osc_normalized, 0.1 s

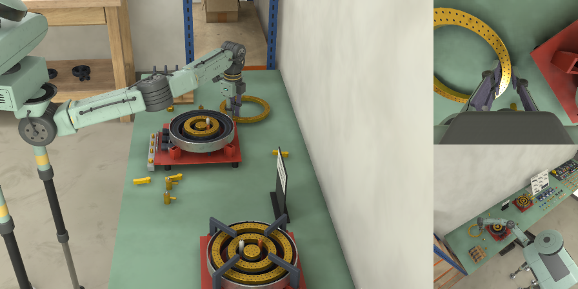R 747 413 31, 0 0 -100, -41 -91 1, 20. Base. Camera 1027 -1223 1005, -17 81 -56, 98 19 -1

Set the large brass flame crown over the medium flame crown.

[0.000, -0.023, 0.084, 0.000, 0.002, 0.035, 1.00, 0.000, 0.000, 0.000]
